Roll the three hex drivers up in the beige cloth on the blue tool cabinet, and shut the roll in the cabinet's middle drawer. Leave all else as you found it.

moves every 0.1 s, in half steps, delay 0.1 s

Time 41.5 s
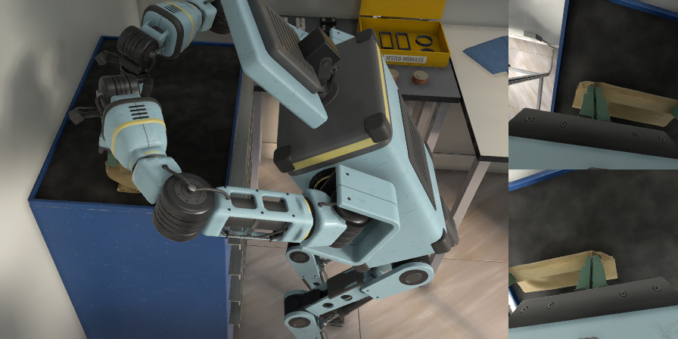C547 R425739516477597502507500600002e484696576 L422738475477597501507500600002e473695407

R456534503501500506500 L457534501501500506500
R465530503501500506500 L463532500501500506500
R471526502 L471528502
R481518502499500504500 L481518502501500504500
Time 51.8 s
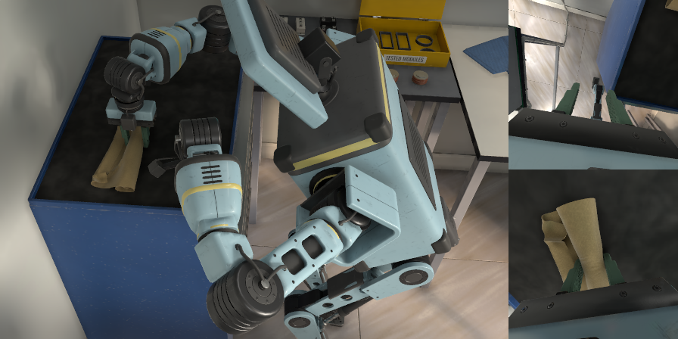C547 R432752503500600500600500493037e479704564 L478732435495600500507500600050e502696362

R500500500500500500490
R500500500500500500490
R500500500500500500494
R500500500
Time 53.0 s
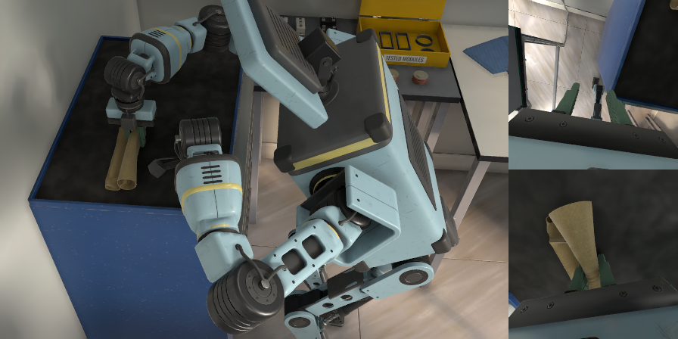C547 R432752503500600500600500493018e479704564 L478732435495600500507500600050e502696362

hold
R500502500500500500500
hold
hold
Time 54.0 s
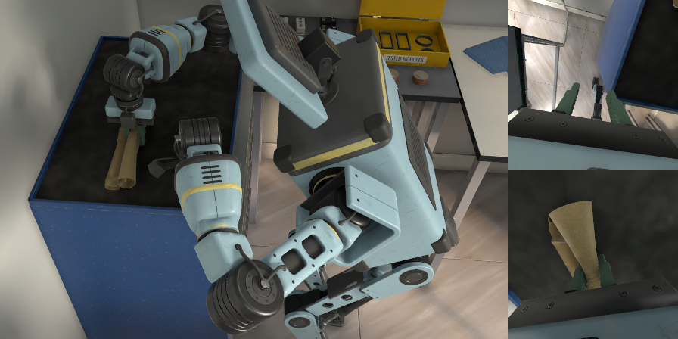C547 R432750503500600500600500493018e479703564 L478732435495600500507500600050e502696362

R504444501
R506438501
R512432500
R523428499
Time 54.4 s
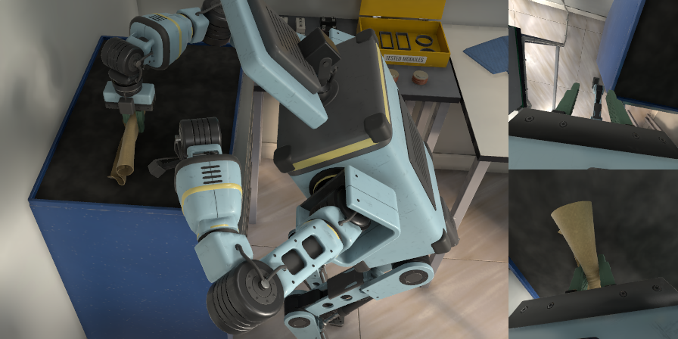C547 R433737504500600500600500492018e481697562 L478732435495600500507500600050e502696362

R527430497
R527436497
R521452498
R515470499500498500500
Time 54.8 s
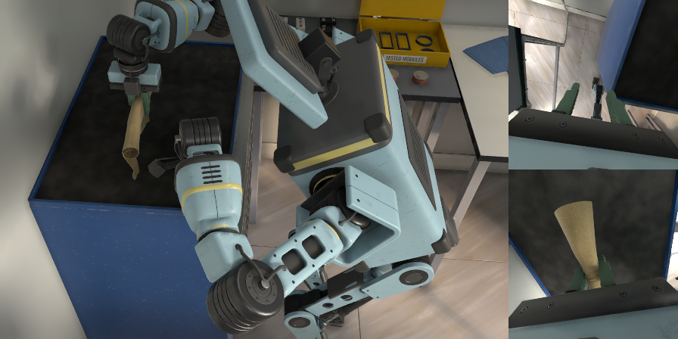C547 R438723503500600500600500492018e484690562 L478732435495600500507500600050e502696362

R506486499
hold
hold
R500500500
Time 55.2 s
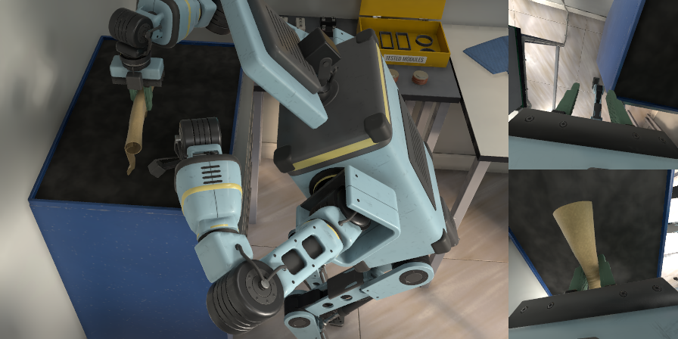C547 R439720503500600500600500493018e485688562 L478732435495600500507500600050e502696362

hold
hold
hold
hold
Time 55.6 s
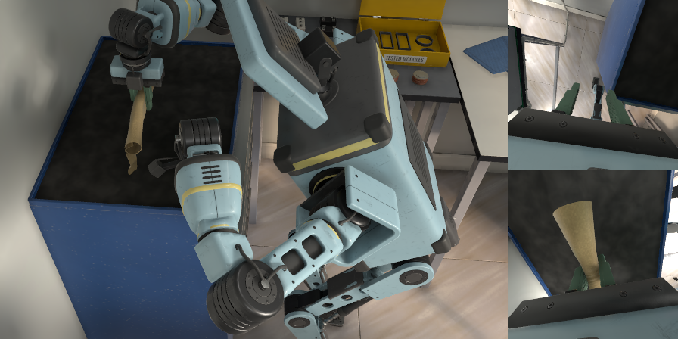C547 R439720503500600500600500493018e485688562 L478732435495600500507500600050e502696362

hold
hold
hold
hold
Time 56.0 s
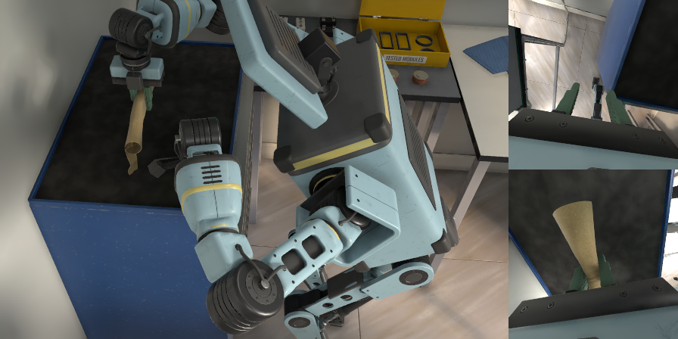C547 R439720503500600500600500493018e485688562 L478732435495600500507500600050e502696362

hold
hold
hold
hold
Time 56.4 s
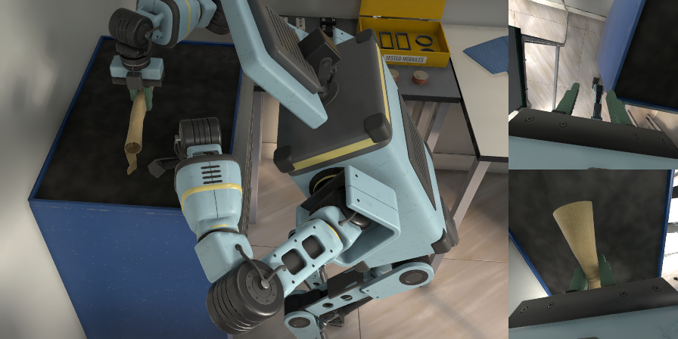C547 R439720503500600500600500493018e485688562 L478732435495600500507500600050e502696362

hold
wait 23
B499500500
B497499500
B496499500
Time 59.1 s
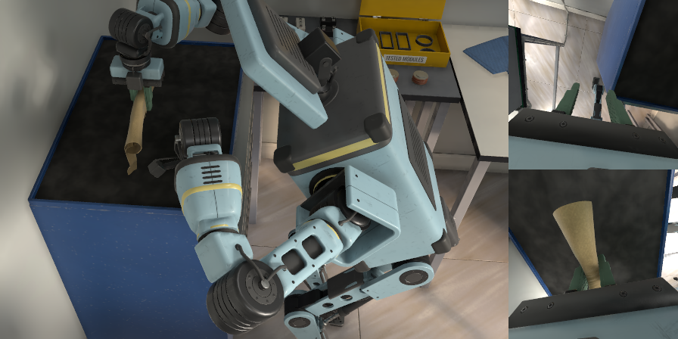C547 R439720503500600500600500493018e485688562 L478732435495600500507500600050e502696362

B494499500
B493499500
B492498500
B491498501
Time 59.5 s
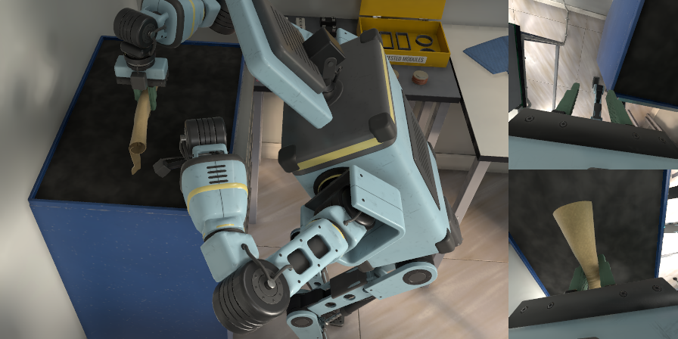C547 R442720503500600500600500493018e487688562 L481732435495600500507500600050e504696362

B491498501
B490498500
B490498500
B490498500
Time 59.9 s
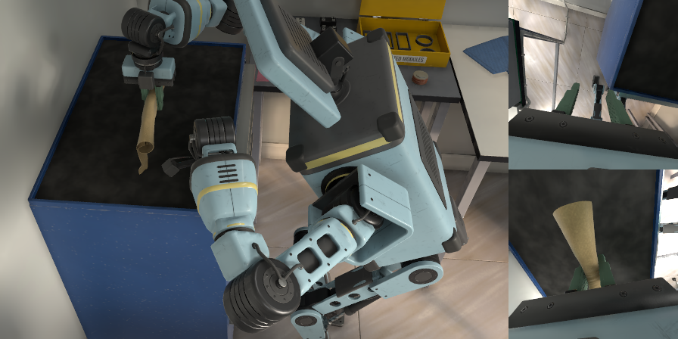C547 R446721504500600500600500493018e491688562 L485732435495600500507500600050e508696363

B490498501
B491498500
B492499500
B493499500
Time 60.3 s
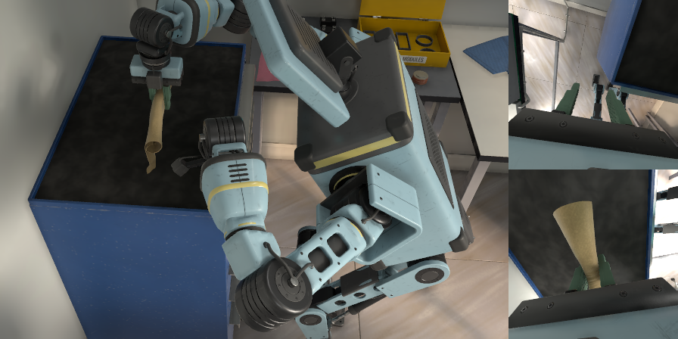C547 R451720504500600500600500493018e495688563 L489732436495600500507500600050e513696363

B494499501
B496499500
B498499500
hold
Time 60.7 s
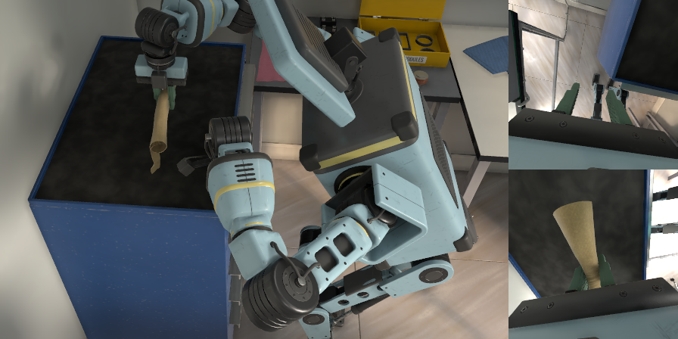C547 R453720504500600500600500494018e498688563 L491732436495600500507500600050e515696364

B499500500
B498500500
B496499500
B494499500
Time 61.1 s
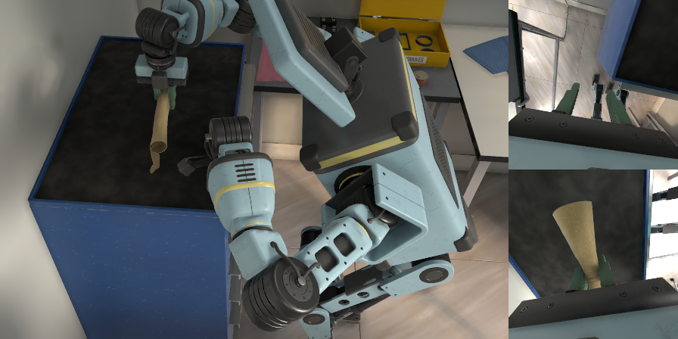C547 R453720504500600500600500494018e498688563 L492732436495600500507500600050e516696364

B493499500
B492498500
B491498501
B491498501
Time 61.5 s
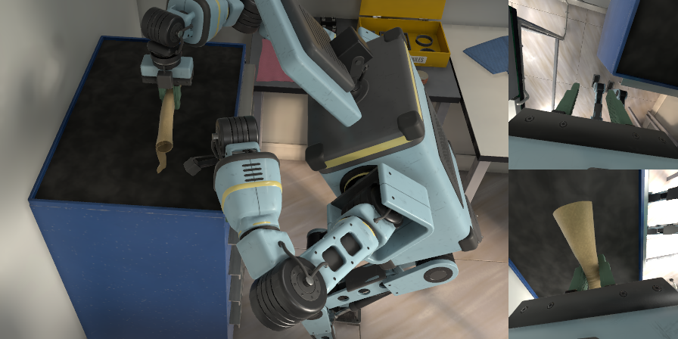C547 R456720505500600500600500494018e501688563 L495732436495600500507500600050e519696364

B490498500
B490498500
B490498500
B490498501
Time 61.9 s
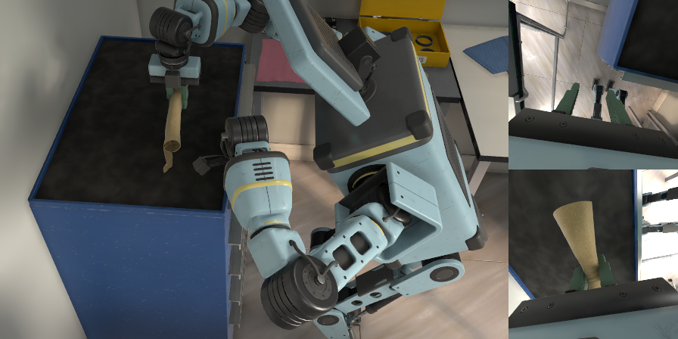C547 R461720505500600500600500494018e505688564 L499732437495600500507500600050e523696365

B491498500
B492498500
B493499500
B494499501
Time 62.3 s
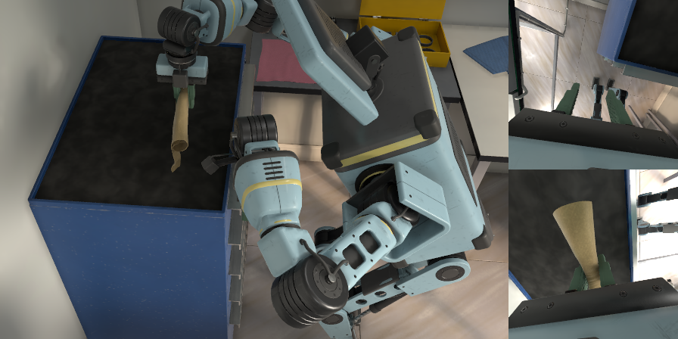C547 R465720506500600500600500494018e509688564 L503732438495600500507500600050e527696365

B496499500
hold
B499500500
hold
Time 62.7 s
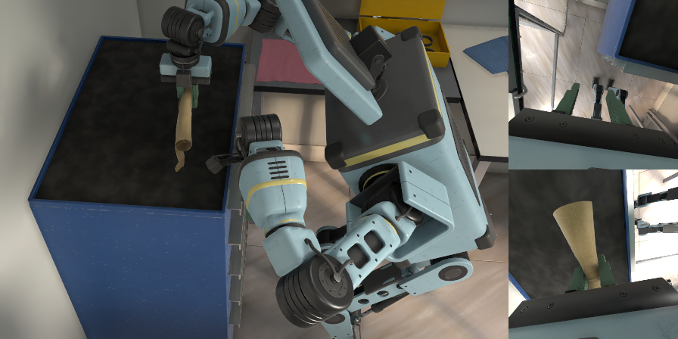C547 R466720506500600500600500494018e511688565 L505732438495600500507500600050e529696365

B498500500
B496499500
B494499500
B493498500
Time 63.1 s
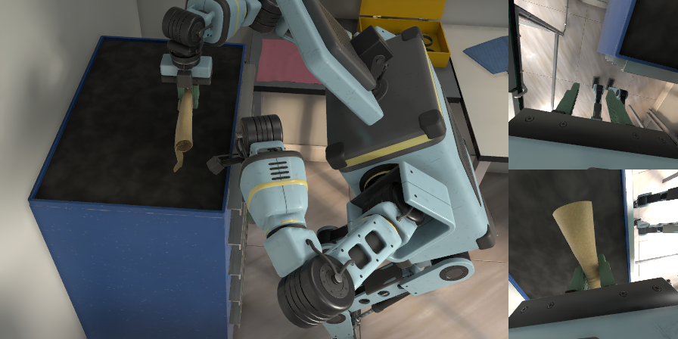C547 R467721506500600500600500494018e512688565 L506732438495600500507500600050e530696365

B492498500
B491498501
B490498501
B490498500
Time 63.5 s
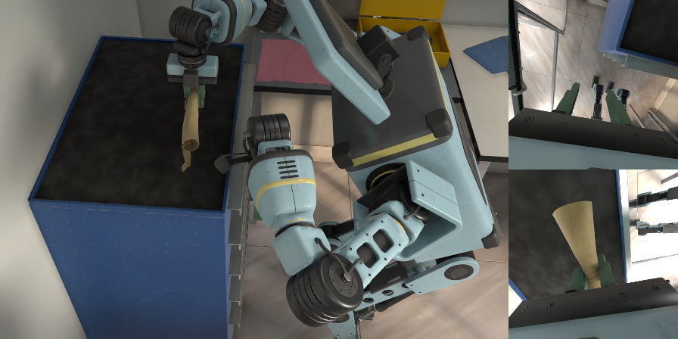C547 R471721506500600500600500494018e515688565 L510732438495600500507500600050e534696366

B490498500
B490498500
B490498501
B491498500
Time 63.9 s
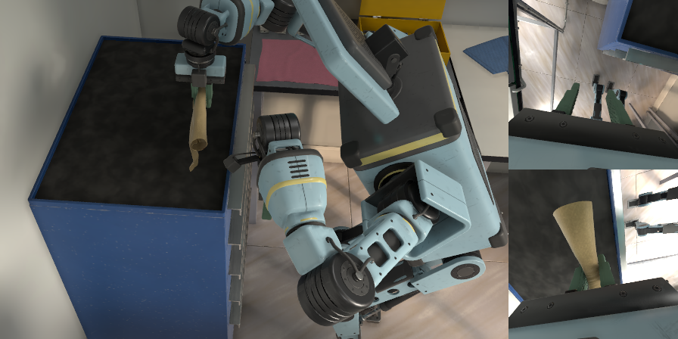C547 R475720507500600500600500494018e520688566 L514732439495600500507500600050e538696366

B492499500
B494499500
B495499501
B496499500
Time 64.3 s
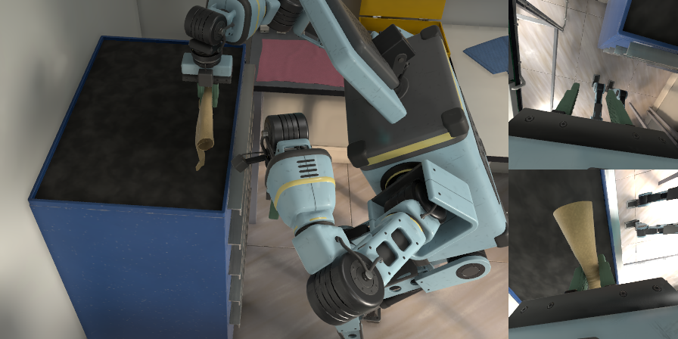C547 R478720507500600500600500494018e523688566 L518732439495600500506500600050e542696367

hold
B499500500
B498499500
B495499500
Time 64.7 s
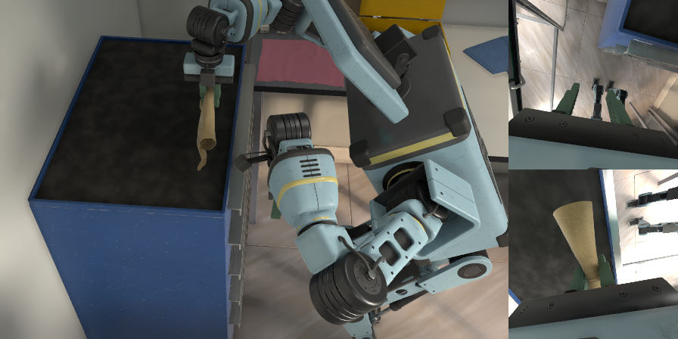C547 R479720507500600500600500494018e524688566 L518732439495600500506500600050e543696367

B493499500
B492498501
B492498501
B494499500
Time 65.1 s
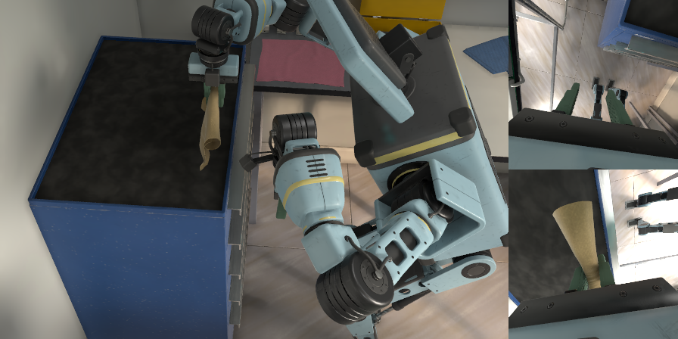C547 R482720507500600500600500494018e527688566 L522732439495600500506500600050e546696367

hold
hold
hold
hold
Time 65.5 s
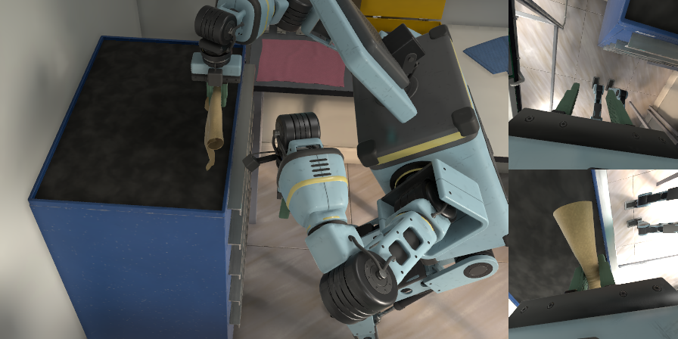C547 R483720508500600500600500494018e528688567 L523732439495600500506500600050e547696367

hold
hold
hold
hold
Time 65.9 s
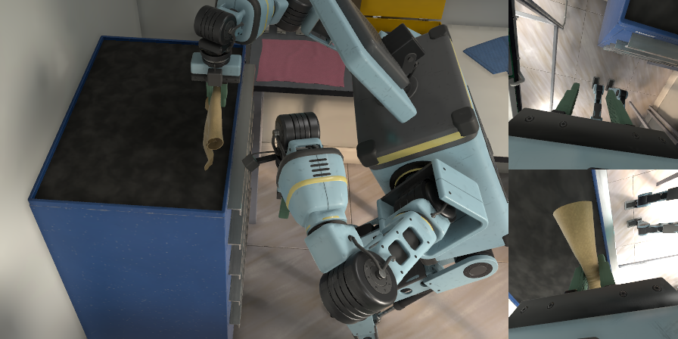C547 R483720508500600500600500494018e528688567 L523732440495600500506500600050e547696367

hold
hold
hold
hold
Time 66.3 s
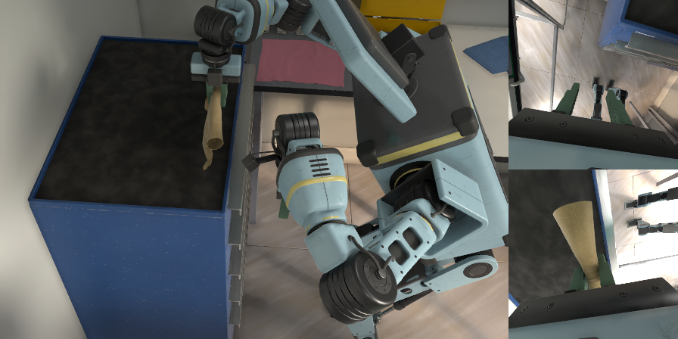C547 R483720508500600500600500494018e528688567 L523732440495600500506500600050e547696367

hold
hold
hold
hold
hold
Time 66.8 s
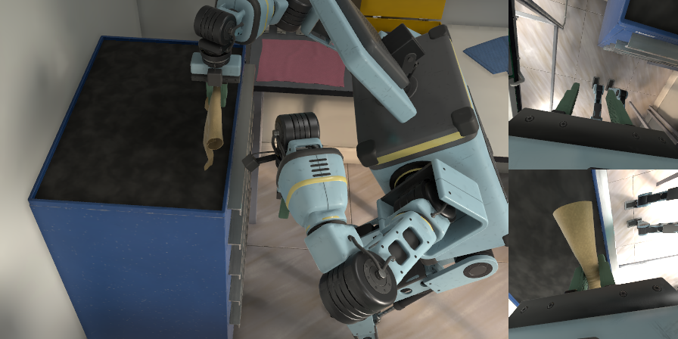C547 R483720508500600500600500494018e528688567 L523732440495600500506500600050e547696367

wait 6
L499510506
L499526512500502502500
L499550524497504503500
L499570534497504503500
